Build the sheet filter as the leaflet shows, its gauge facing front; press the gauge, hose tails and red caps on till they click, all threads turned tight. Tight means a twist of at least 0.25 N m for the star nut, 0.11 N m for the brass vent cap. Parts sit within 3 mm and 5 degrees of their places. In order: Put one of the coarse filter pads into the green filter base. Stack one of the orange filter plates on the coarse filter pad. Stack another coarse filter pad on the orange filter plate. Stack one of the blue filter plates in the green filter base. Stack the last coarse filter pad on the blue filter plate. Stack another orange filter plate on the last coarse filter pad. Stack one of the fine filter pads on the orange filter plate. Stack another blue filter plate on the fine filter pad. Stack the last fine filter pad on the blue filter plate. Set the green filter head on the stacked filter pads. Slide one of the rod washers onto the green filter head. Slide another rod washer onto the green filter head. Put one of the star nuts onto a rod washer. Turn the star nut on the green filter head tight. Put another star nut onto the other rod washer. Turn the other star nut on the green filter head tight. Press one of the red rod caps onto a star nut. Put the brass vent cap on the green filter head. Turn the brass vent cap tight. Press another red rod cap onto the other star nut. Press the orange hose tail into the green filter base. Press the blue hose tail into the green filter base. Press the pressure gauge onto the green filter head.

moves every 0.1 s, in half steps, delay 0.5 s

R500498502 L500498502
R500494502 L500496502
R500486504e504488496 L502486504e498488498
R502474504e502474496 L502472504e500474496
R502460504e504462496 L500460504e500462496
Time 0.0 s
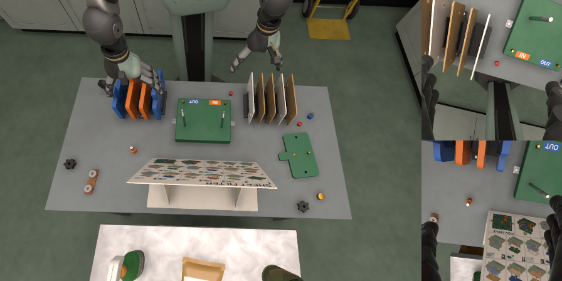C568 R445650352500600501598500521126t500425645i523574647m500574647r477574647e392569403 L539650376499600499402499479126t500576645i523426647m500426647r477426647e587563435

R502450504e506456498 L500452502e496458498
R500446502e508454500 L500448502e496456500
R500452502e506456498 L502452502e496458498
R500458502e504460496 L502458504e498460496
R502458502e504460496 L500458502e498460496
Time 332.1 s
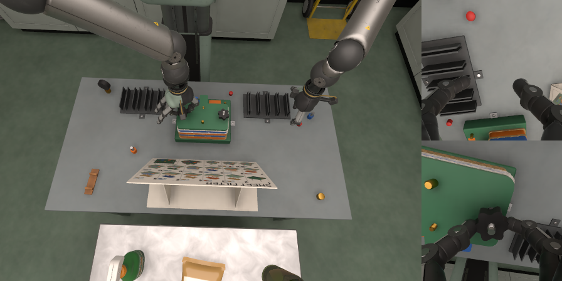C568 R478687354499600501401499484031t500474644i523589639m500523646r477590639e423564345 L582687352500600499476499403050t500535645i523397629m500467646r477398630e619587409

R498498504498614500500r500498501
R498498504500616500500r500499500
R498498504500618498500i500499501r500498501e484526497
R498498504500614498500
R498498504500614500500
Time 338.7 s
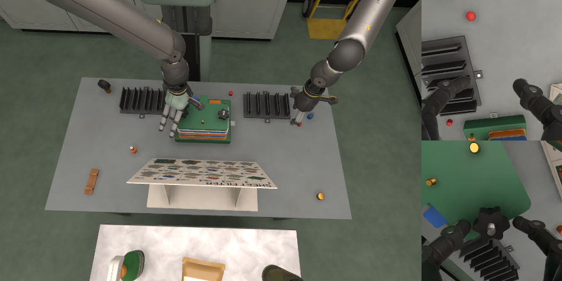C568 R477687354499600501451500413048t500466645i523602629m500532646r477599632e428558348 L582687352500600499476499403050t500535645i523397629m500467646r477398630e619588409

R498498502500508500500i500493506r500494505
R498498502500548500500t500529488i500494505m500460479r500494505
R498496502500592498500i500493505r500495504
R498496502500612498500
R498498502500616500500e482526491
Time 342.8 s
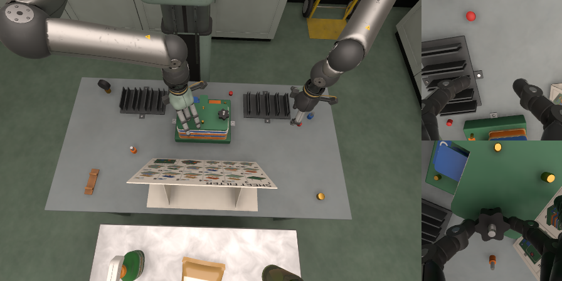C568 R478687354500600500551500414036t500472645i523578645m500526646r477588640e412587342 L582687352500600499476499403050t500535645i523397629m500467646r477398630e619587409

Ri500511492r500506495
R498498502500492500500r500509493
R498498502500452500500i500504497r500505495
R498500502500408500500i500503498r500506495
R498498504500388500500
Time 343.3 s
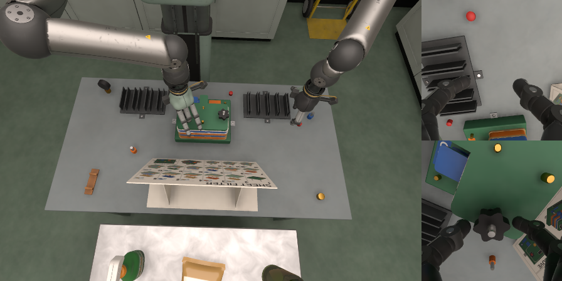C568 R478687354500600501551501414050t500465645i523591637m500533646r477593638e412587342 L582687352500600499476499403050t500535645i523397629m500467646r477398630e619587409

R498498504500386500500e510470500
R498498504500384500500
R498498504500384500500
R498498502500386500500e512472502
R498500502500386500500
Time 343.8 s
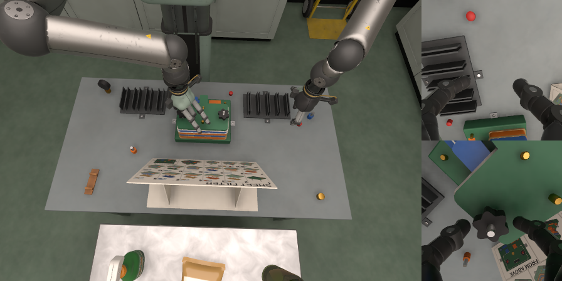C568 R478687354500600501584501446050t500465645i523602630m500533646r477602630e413585342 L582687352500600499476499403050t500535645i523397629m500467646r477398630e619587409

R498500502500384500500
R498498502500386500500e520468505
R496498502500384500500
R498498504500386500500
R498498504500384500500
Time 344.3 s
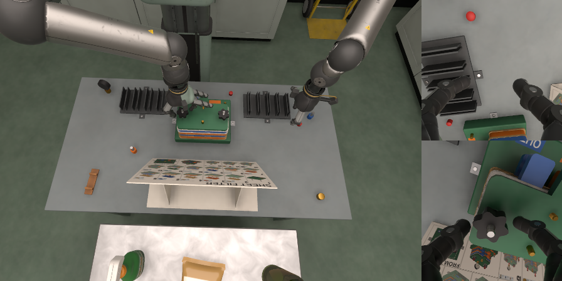C568 R478687355500600500587500550050t500465645i523602629m500533646r477603629e416577342 L582687352500600499476499403050t500535645i523397629m500467646r477398630e619587409

R496498500500386500500e520470507
R496498500500386500500
R498498502500386500500
R498500502500384500500e526470511
R498498502500384500500
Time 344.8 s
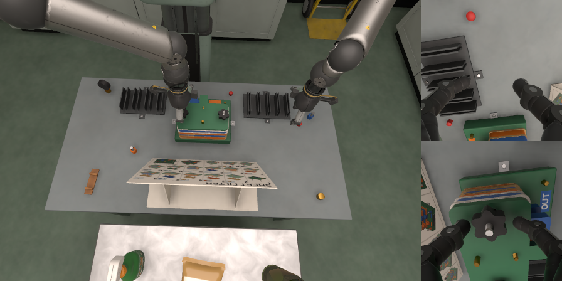C568 R478687355499600501496499600050t500465645i523602629m500533646r477603629e420569344 L582687352500600499476499403050t500535645i523397629m500467646r477398630e619587409

R496498502500386500500
R496498502500386500500
R496498500500384500500e508492504
R498498500500384500500e502500500
R498500500500384500500e500504498
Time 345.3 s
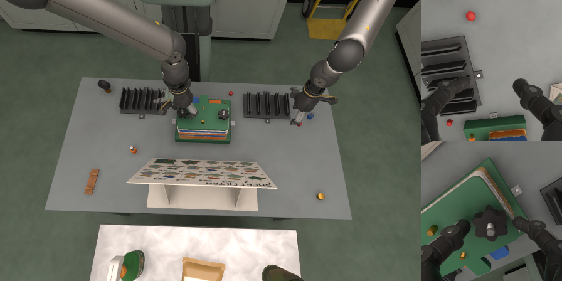C568 R478687355499600501409499542050t500465645i523602629m500533646r477603629e426561346 L582688352500600499476499403050t500535645i523397629m500467646r477398630e619587409

R498500502500394500500e498504498
R498498502500432500500
R498498502500476500500
hold
hold
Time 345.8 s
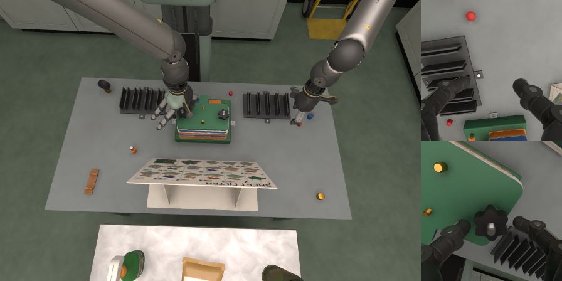C568 R477687354499600501420500440050t500465645i523602629m500533646r477603629e429557348 L582687352500600499476499403050t500535645i523397629m500467646r477398630e619587409

Rt500502500m500499501
Rt500505500m500496501
Rt500509500m500492501
Rt500511500m500489500
Rt500504499m500494498
Rt500513496i500498502m500481493r500497502
Rt500523491i500495504m500467485r500495505
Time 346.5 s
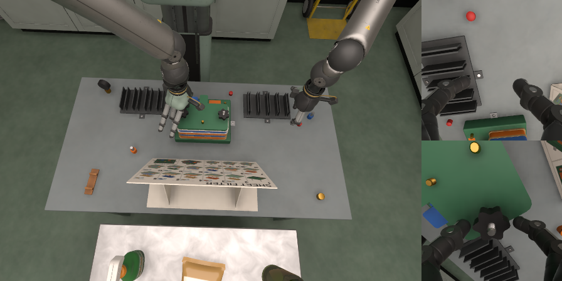C568 R477687354499600501451500413050t500465645i523602629m500533646r477603629e429557348 L582687352500600499476499403050t500535645i523397629m500467646r477398630e619587409

Rt500529487i500492506m500459479r500494505
R498498502500508500500i500493506r500494505
R498498502500548500500t500529487i500494505r500494505
R498496502500592500500t500529488i500493505r500494505
R498496502500612498500r500493505
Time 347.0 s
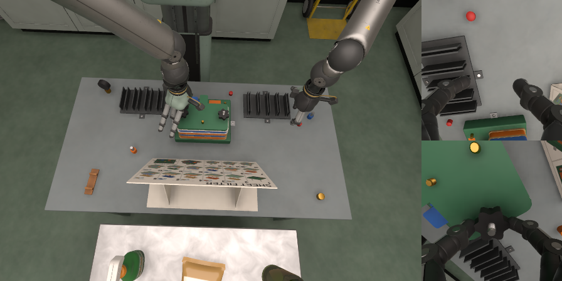C568 R477687354499600501451500413034t500473645i523602630m500525646r477602630e429557348 L582687352500600499476499403050t500535645i523397629m500467646r477398630e619587409

R498498502498614498500
R498498502498614500500i500496503r500497502e484528491
R498496502500616500500i500495503r500498501
R498496502500614500500
R496498504500614500500i500500499r500498501e484528495
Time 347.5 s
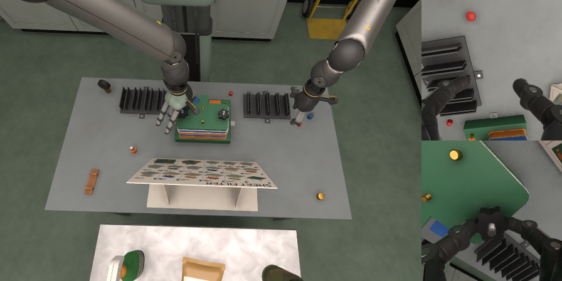C568 R477687354499600501424500436031t500475644i523593637m500523646r477594637e427560347 L583687352500600499476499403050t500535645i523397629m500467646r477398630e619587409

R496498504500616498500i500499500r500497502
R496496504500618498500i500498501r500496502
R496496504500616500500i500495502e490528496
R498498504500614500500
R498498504498614500500i500497501r500498501
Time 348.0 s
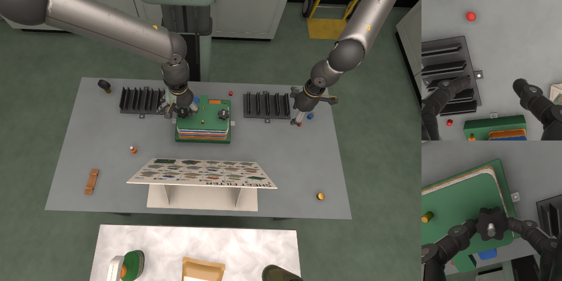C568 R478687355499600501407499538031t500475644i523584643m500523646r477588641e421568344 L583688352500600499476499403050t500535645i523397629m500467646r477398630e619587409

R498496504500614500500i500497501r500497501e492528498
R498496504500616500500
R498496506500616500500
R498496506498616500500r500497501e492526498
R498496506498614500500e496512502 Le500494494
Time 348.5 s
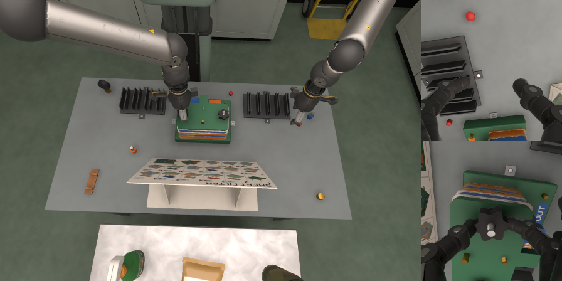C568 R478687354500600501491499600031t500474644i523580644m500523645r477583643e416576342 L582687352500600499476499403050t500535645i523397629m500467646r477398630e619588409

R498496506500614498500e504494500 Le498496494
R500496504500614498500
R500496504500614500500e504496500
R500496504500616500500e508490502 Le500498494
R500496504500614500500
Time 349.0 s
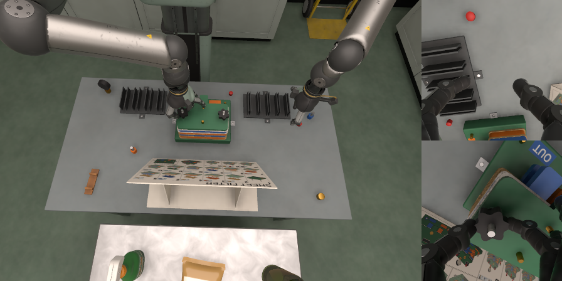C568 R478687354500600500585500553031t500474644i523578645m500523645r477580644e413584342 L582688352500600499476499403050t500535645i523397629m500467646r477398630e619588409

R500496504500608500500
R500498504500570500500
R500496504500524500500
hold
hold
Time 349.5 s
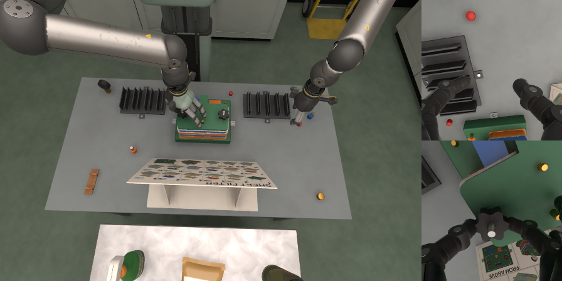C568 R478687354500600500587500451031t500475644i523578645m500523646r477578645e413584342 L582688352500600499476499403050t500535645i523397629m500467646r477398630e619588409

Rt500515495m500478492
Rt500501500m500499500
Rt500499500m500501500
hold
R500498502t500499500
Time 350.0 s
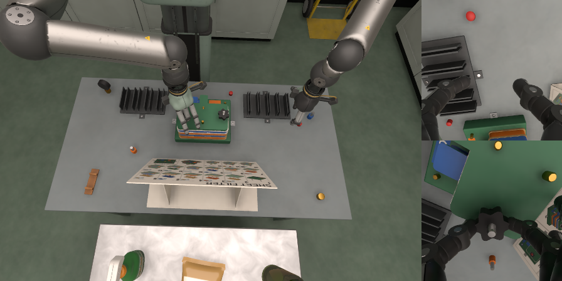C568 R478687354500600500551500414031t500475644i523578645m500524646r477578645e412588342 L582687352500600499476499403050t500535645i523397629m500467646r477398630e619587409

Ri500502499m500500499r500502499
Rt500495500i500503499m500504500r500503499
Rt500492499i500514493m500508500r500512494
Rt500492500i500517491m500507501r500514492
Rt500496500i500516490m500504501r500514492
Ri500511492r500513491
Ri500507494r500510492
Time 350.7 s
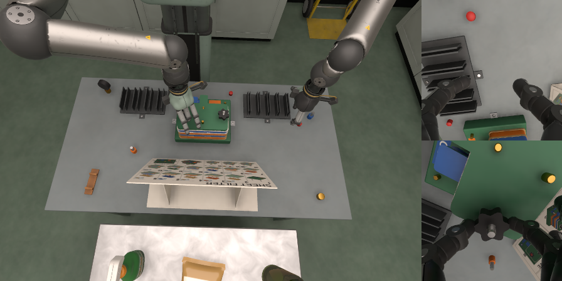C568 R478687354500600500551500414037t500472645i523578644m500526646r477578645e412587342 L582688352500600499476499403050t500535645i523397629m500467646r477398630e619587409

R498498502500474500500i500505495e506488500
R498498504500428500500r500504496
R498498504500396500500i500503498r500502498
R498500504500384500500e516472501
R498500502500384500500
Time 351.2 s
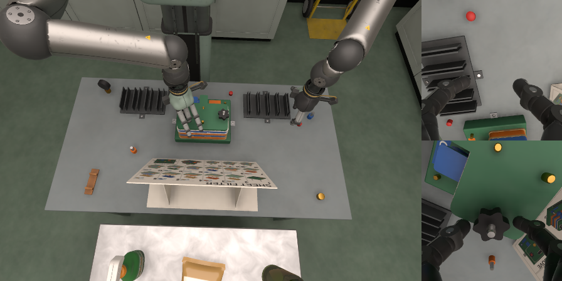C568 R478687354500600500551500414050t500465645i523598633m500533647r477598634e412587342 L582687352500600499476499403050t500535645i523397629m500467646r477398630e619587409

R498498502500386500500r500505495
R498498504500388500500r500506495e512472502
R498498504500386500500
R498498502500384500500
R498498502500384500500e516472503
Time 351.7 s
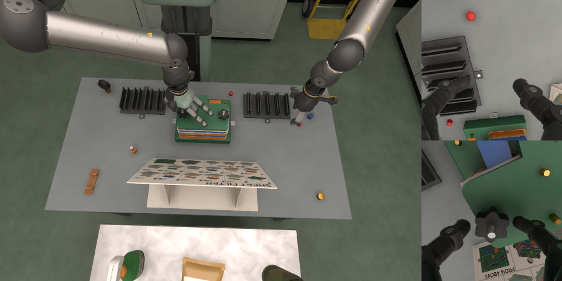C568 R478687354500600500597500477050t500465645i523603629m500533647r477597634e414582342 L582688352500600499476499403050t500535645i523397629m500467646r477398630e619587409

R496498504500384502500
R498498502500386500500e524468507
R498500502500386500500
R496498502500384500500
R496498502500384500500
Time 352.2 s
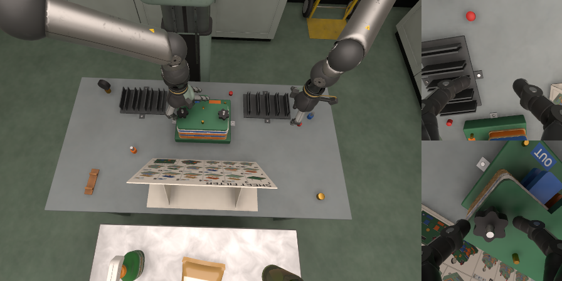C568 R478687355500600501566500575050t500465645i523603629m500533647r477602630e417575343 L582687352500600499476499403050t500535645i523397629m500467646r477398630e619587409

R496498500500384500500e522470509
R496498502500386500500
R498498502500386500500
R498498502500384500500e528472513
R498500502500386500500e522478509
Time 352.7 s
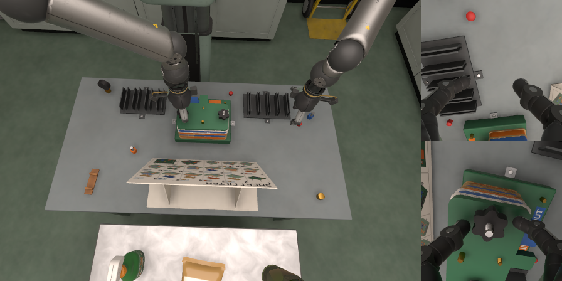C568 R478687355499600501463499593050t500465645i523603629m500533647r477603629e422566344 L582687352500600499476499403050t500535645i523397629m500467646r477398630e619587409

R498498500500386500500e508494504
R498498500500386500500e502500500
R496498500500384500500e500502500
R496500500500386500500e498506498
R498500502500412500500e496508496
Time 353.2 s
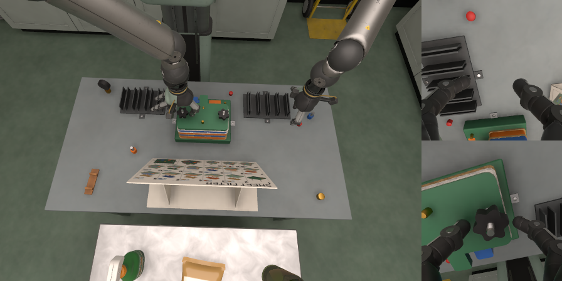C568 R477687355499600501401499510050t500465645i523603629m500533647r477603629e428558347 L582687352500600499476499403050t500535645i523397629m500467646r477398630e619587409

R498498502500460500500
R498498502500490500500
hold
hold
Rt500503500m500496500
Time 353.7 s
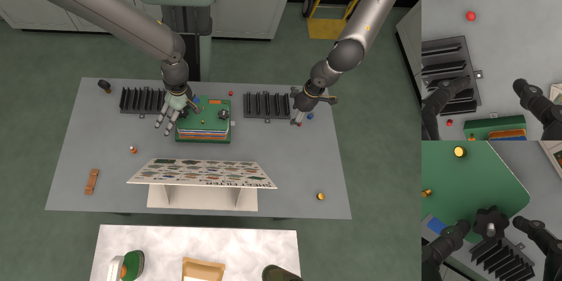C568 R477688354499600501442500418050t500465645i523603629m500533647r477603629e429557348 L582687352500600499476499403050t500535645i523397629m500467646r477398630e619587409

Rt500507500m500493500
Rt500510500m500490500
Rt500510500m500494500
Rt500505500m500494500
Rt500504499m500492498
Rt500515495i500496503m500475490r500497502
Rt500525490i500494505m500461481r500494505
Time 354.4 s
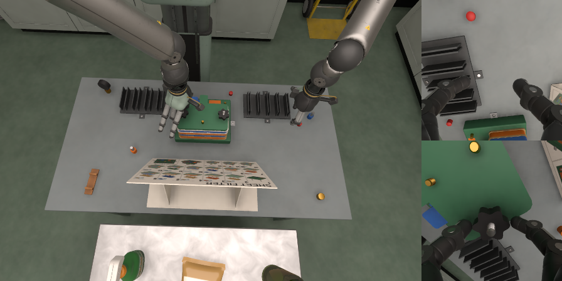C568 R477688354499600501451500413043t500468645i523603629m500529647r477603629e429558348 L582687352500600499476499403050t500535645i523397629m500467646r477398630e619587409

R498498502500524500500t500527488i500494505m500460478r500494505
R498498504500568500500t500528488i500494505m500460479r500494505
R500498504500598500500t500527489i500494505r500494505
R498498502500610498500i500493505r500493505
R498498502498612498500i500493505r500493505
R498498502498610500500e484526493
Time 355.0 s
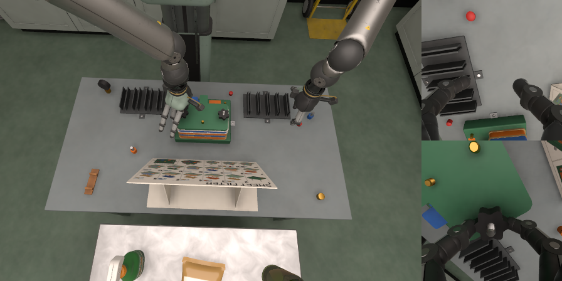C568 R477688354499600501449500414031t500474645i523599632m500523646r477599632e429558348 L582688352500600499476499403050t500535645i523397629m500467646r477398630e619587409

R498498502500608500500i500495503m500461480r500496503
R498498502500608500500
R498498504500608500500r500499500
R498498504500610498500i500497501r500501499e488524496
R496498504500608498500
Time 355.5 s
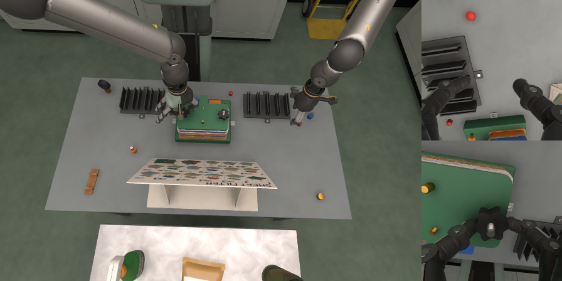C568 R478688355500600500400500490031t500474644i523590639m500523646r477590639e423565345 L582687352500600499476499403050t500535645i523397629m500467646r477398630e619587409

R496498504500608500500i500497502
R498498504500608500500i500496502
R496498504500608500500
R496498504500608500500i500499500e492522498
R498498504500610500500i500499500
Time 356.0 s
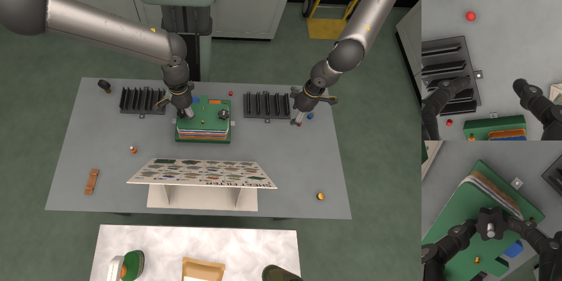C568 R478688355500600501441499581031t500474644i523584642m500523646r477585643e418572343 L582688352500600499476499403050t500535645i523397629m500467646r477398630e619587409

R498498506498608500500i500498501
R498496506498610500500
R498498504500610500500e498512500
R498498504500608500500e506494500
R498496506500606500500
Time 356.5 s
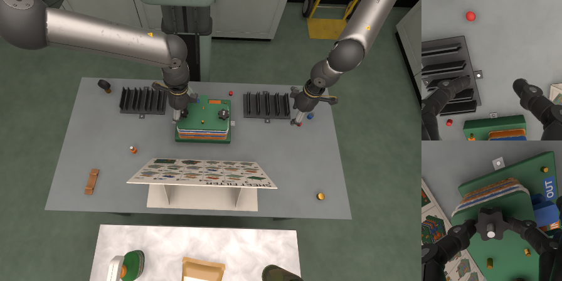C568 R478688354500600501538499592031t500474644i523580644m500523646r477584643e414580342 L582687352500600499476499403050t500535645i523397629m500467646r477398630e619587409

R498496506500610500500e500502498
R498498504500610498500e506492500 Le498500494
R500498504500610500500
R500496504500612500500e496516500
R498496504500610500500
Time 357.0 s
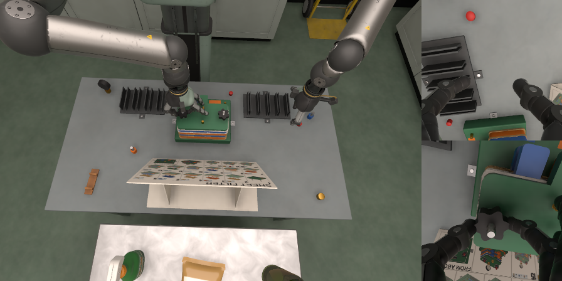C568 R478688354500600500599500515031t500474644i523578645m500523646r477584643e413584342 L582687352500600499476499403050t500535645i523397629m500467646r477398630e619587409

R496500500500588502500
R496498500500546502500
R496498500t500525490m500461481
hold
hold
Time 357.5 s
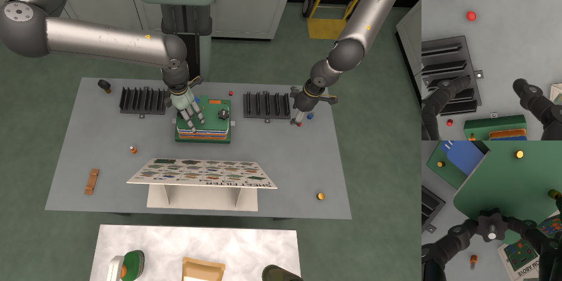C568 R478688355501600500564500423031t500475644i523579645m500524647r477585643e412586342 L582687352500600499476499403050t500535645i523397629m500467646r477398630e619587409

Rt500513496m500479493r500502499
Rt500499500m500499500r500501500
Rm500501500
hold
Rt500500499r500499500
Rt500499500i500502499m500501500r500501500
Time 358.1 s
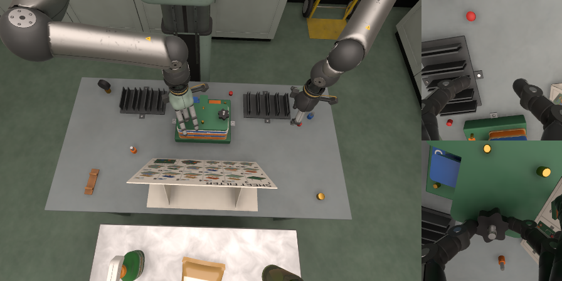C568 R478688354500600500539500408032t500474644i523578645m500524647r477585643e411589342 L582687352500600499476499403050t500535645i523397629m500467646r477398630e619587409

Rt500495500i500506497m500505500r500503498
Rt500491500i500514492m500509499r500511493
Ri500517490m500507499r500511492
Rt500496501i500516489m500503500r500513490
R498498504500476500500i500511492r500508493
R498500504500432500500t500501500i500507494r500508493e508482500
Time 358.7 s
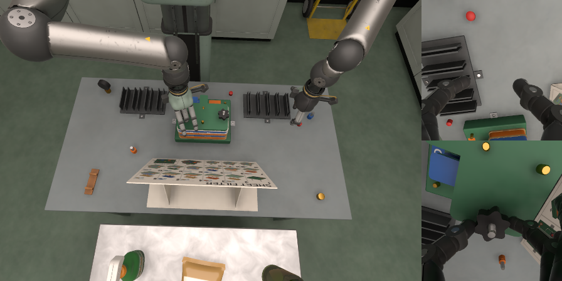C568 R478688354500600500538501408037t500472644i523578645m500526647r477584643e411589342 L582687352500600499476499403050t500535645i523397629m500467646r477398630e619587409

R498500502500404500500t500501500
R498498502500394500500i500502498r500506495
R498498504500394500500i500503497e510472500
R498500504500394500500
R498498502500418500500
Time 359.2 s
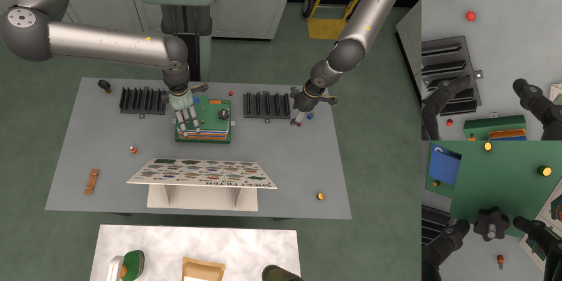C568 R478687354499600500545501411052t500464645i523598633m500533647r477596635e412589342 L582687352500600499476499403050t500535645i523397629m500467646r477398630e619587409

R498498502500460500500
hold
R498498502500500500500
hold
Rt500503500i500503497m500496500
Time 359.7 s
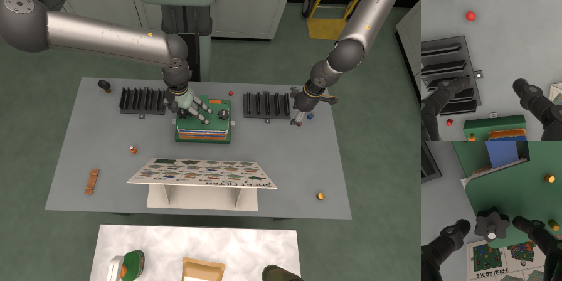C568 R478688355500600500599500486050t500465645i523600632m500533647r477601630e414582342 L582687352500600499476499403050t500535645i523397629m500467646r477398630e619587409

Rt500507500m500493500
Rt500510500m500490500
Rt500510500m500494500
Rt500505500i500503497m500494500
Rt500505499m500492498
Rt500515495i500500499m500475491r500498502
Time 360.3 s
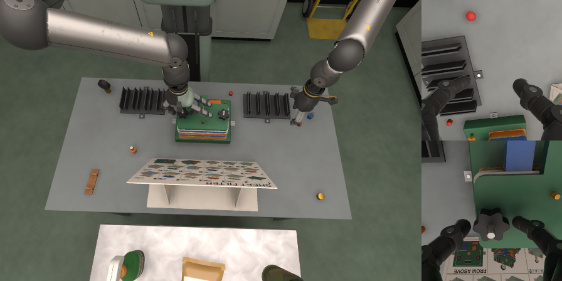C568 R478688354500600500600500504048t500466645i523600632m500531647r477602630e415581342 L582687352500600499476499403050t500535645i523397629m500467646r477398630e619587409

Rt500525490i500497502m500462481r500494505
R498500502500514500500t500527489i500495504m500461480r500492507
R498498502500540500500i500495504r500493506
R498498502500544500500i500497502m500463482r500494505
R498498502500524500500t500525490i500498501r500494504
Ri500498501m500464482
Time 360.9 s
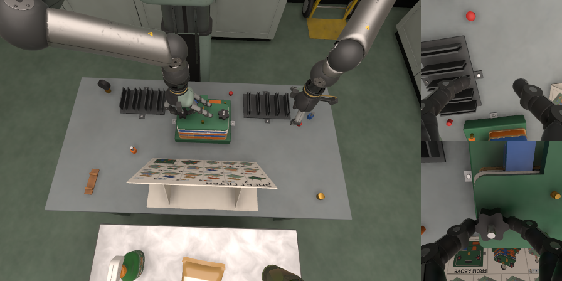C568 R478688354500600500600500503033t500473645i523599633m500524647r477602630e415581342 L582687352500600499476499403050t500535645i523397629m500467646r477398630e619587409

Ri500497502r500497502
Ri500495503m500464483r500495503
R498498502500512500500
R498498502500528500500
R498498502498528500500i500497501r500497502e498502498
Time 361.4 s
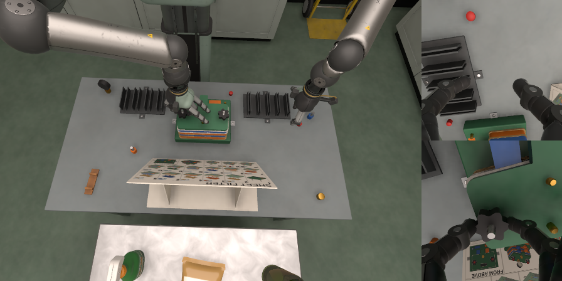C568 R478688354499600501598501481031t500474645i523590639m500523646r477592638e414583342 L582687352500600499476499403050t500535645i523397629m500467646r477398630e619587409

R498498502498516500500
Rt500524491i500497501r500498501
Ri500496502r500500499
hold
Rt500513496i500498501m500481493r500501500
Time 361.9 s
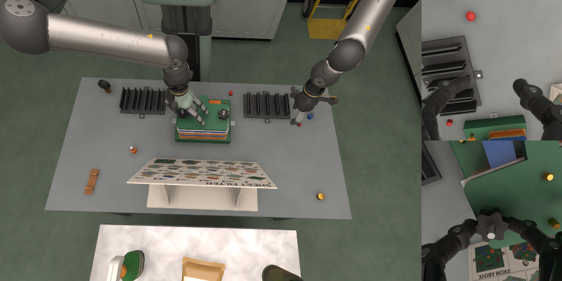C568 R478688354499600501595501470031t500474645i523585642m500523646r477585642e414584342 L582687352500600499476499403050t500535645i523397629m500467646r477398630e619587409

Rt500501500i500502499m500499500r500500501
Rt500499500m500501500r500499501
hold
Rt500499500
Rm500500499
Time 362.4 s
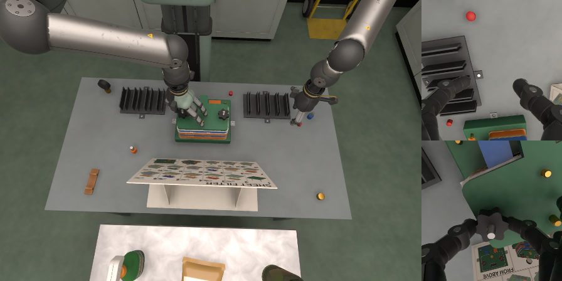C568 R478688354499600500595501467031t500474645i523580644m500523646r477584642e414583342 L582687352500600499476499403050t500535645i523397629m500467646r477398630e619587409

Rt500495500i500502499m500504500r500502499
Rt500492500i500511493m500509500r500510493
Rt500492500i500514492r500511493
Rt500496500i500515490m500505500r500510493 Lt500499500
R498482502t500499500i500511492m500501500r500510492 L486506506t500496500m500503501
R498456502i500507494r500505495 L466518513t500492500m500507501
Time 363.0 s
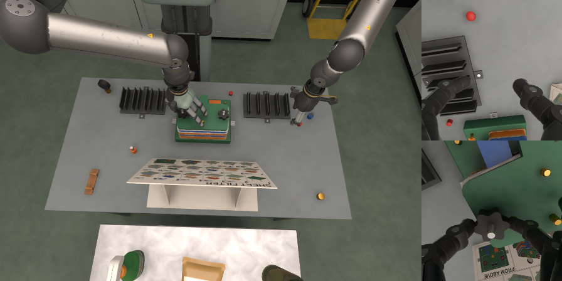C568 R478688354499600500594501466037t500471645i523582643m500526647r477583643e414583342 L582687352500600499476499403050t500535645i523397629m500467646r477398630e619587409

R486438502i500505496r500509493e484452505 L447534518500502500500t500489500m500510501
R468428505e470422511 L429546524t500494500m500505500e482502445
R438446506e443434516 L419550527500502500500t500494500m500506500e476510437
R404480507e409470519 L417550527t500496499m500507498e472524435
R382506508e389498524 L425546527500502500500t500490497i500503502m500516495r500504503
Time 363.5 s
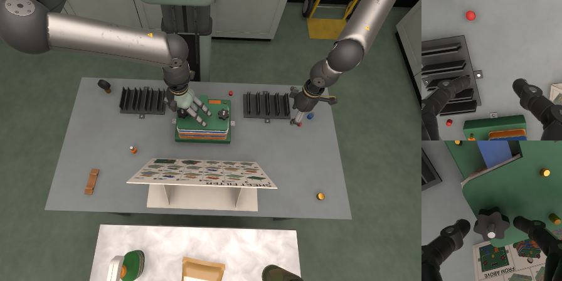C568 R478686354499600500594501466051t500465645i523597634m500533647r477595636e414583342 L581688353500600499476499403050t500534645i523397629m500467646r477398630e619587408

R378514508e385506532 L441534520t500497499i500500499m500503499r500500499
R380516510e387508542 L464520513t500501500i500499499m500497501r500499499
R382516510e386510552 L486508508500502502500
R384516510500500500500e386522564 Lt500503501
R382516510
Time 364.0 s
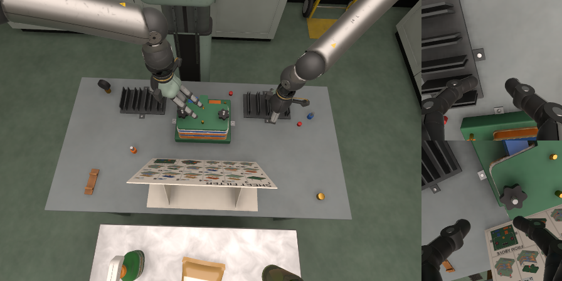C568 R465673355499600500594500466051t500465645i523603629m500533647r477601630e400569345 L563701358500600500475500403030t500525645i523397629m500477647r477398630e614590394

R376518510
R378518508
R380518508
R382516508
R382516510e442518606
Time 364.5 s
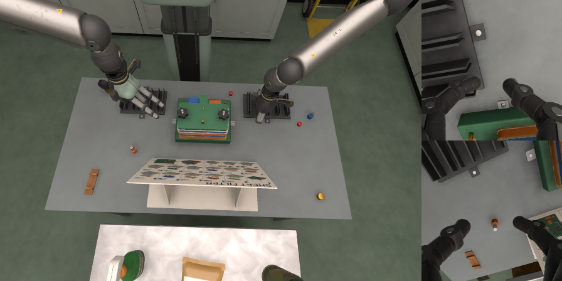C568 R433677356500600500594500466051t500465645i523602629m500533647r477602630e368572358 L554706361500600500473500404026t500523644i523397629m500479646r477397629e611593387

R384516510e455520600
R386516508e465530595
R388516510e473530591
R406514507e484524569
R426508507e492516544
